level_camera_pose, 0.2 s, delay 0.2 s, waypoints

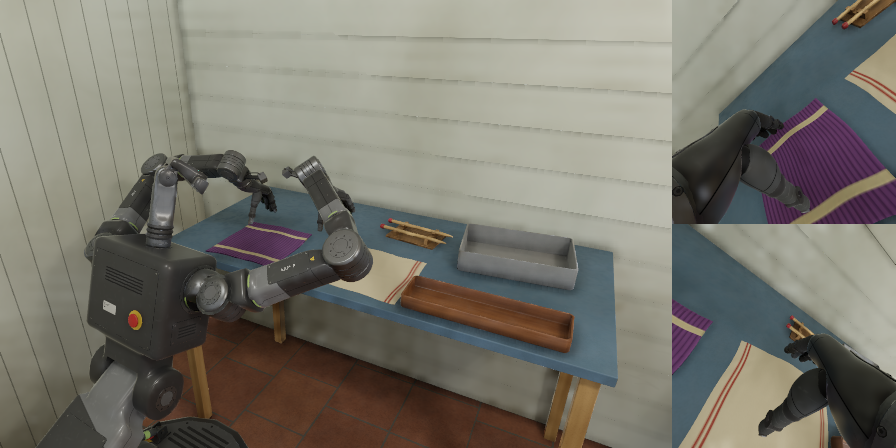R -16 579 1291, 3 100 6, 56 -7 82, 96, tips 15 -12 123, 21 106 124, 4 106 125, -13 107 122, -28 104 102. L -245 610 1402, 0 100 0, -52 0 -85, 96, tips 15 12 123, 21 -106 124, 4 -106 125, -13 -107 122, -28 -104 102. Base. Camera 1570, 0 42 91, 100 0 0
R496645573503600506556493582096t500500500i500500500m500500500r500500500l500500500 L439652600500600500448500415096t500500500i500500500m500500500r500500500l500500500 B500500500

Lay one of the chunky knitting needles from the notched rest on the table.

B522380509
